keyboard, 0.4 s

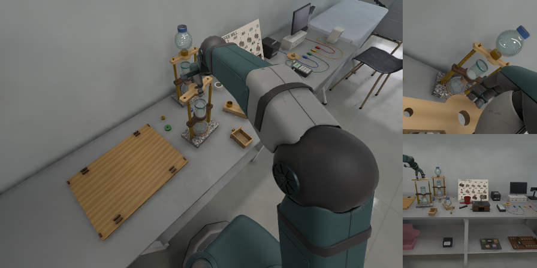R -16 449 512, 0 100 0, -31 0 95, 60, tips 15 11 124, 21 86 125, 4 84 125. Base. Head 50 57. Camera 788, 0 84 54, 100 0 0

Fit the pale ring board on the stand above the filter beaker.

> d7 f4 w6 e1 x14
